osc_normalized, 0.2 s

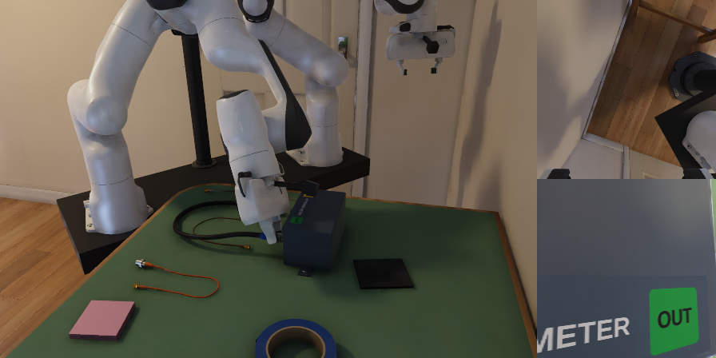R 595 -185 44, 53 -5 -85, 58 -70 41, 19. L 300 536 205, 14 -8 -99, -49 -87 0, 80. Camera 1194 -554 495, -77 47 -43, 53 84 -4

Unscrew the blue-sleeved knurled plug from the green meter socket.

[0.002, 0.004, -0.001, -0.175, -0.148, -0.005, 0.14, 0.002, -0.002, 0.000, 0.000, 0.000, 0.000, -1.00]
